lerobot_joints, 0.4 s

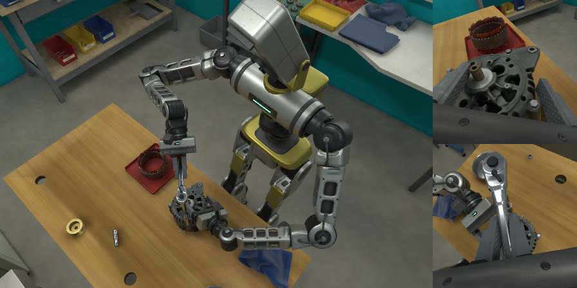R joints 61 47 -57 130 -114 69 23, 413 -51 322, 41 57 -72, 80 -60 -2, 13. L joints 33 31 -59 85 -63 53 -113, 382 -21 122, -14 -94 -32, -87 27 -40, 89. Torso joints 472. Base. Camera 656 381 1176, -39 -43 -82, -74 68 0
{"right_j1.pos": 61.5, "right_j2.pos": 46.6, "right_j3.pos": -57.3, "right_j4.pos": 129.9, "right_j5.pos": -114.5, "right_j6.pos": 69.2, "right_j7.pos": 23.4, "right_grip.pos": 12, "left_j1.pos": 32.6, "left_j2.pos": 31.0, "left_j3.pos": -59.2, "left_j4.pos": 85.0, "left_j5.pos": -62.9, "left_j6.pos": 53.5, "left_j7.pos": -112.5, "left_grip.pos": 81, "t1.pos": 472.3, "forward.pos": 0.0, "left.pos": 0.0, "turn_left.pos": 0.0}

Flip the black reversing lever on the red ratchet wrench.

{"right_j1.pos": 62.3, "right_j2.pos": 44.6, "right_j3.pos": -58.0, "right_j4.pos": 129.5, "right_j5.pos": -115.8, "right_j6.pos": 70.8, "right_j7.pos": 24.8, "right_grip.pos": 0, "left_j1.pos": 32.2, "left_j2.pos": 30.8, "left_j3.pos": -59.4, "left_j4.pos": 84.6, "left_j5.pos": -64.1, "left_j6.pos": 52.1, "left_j7.pos": -113.9, "left_grip.pos": 44, "t1.pos": 471.6, "forward.pos": 0.2, "left.pos": 0.0, "turn_left.pos": 0.0}
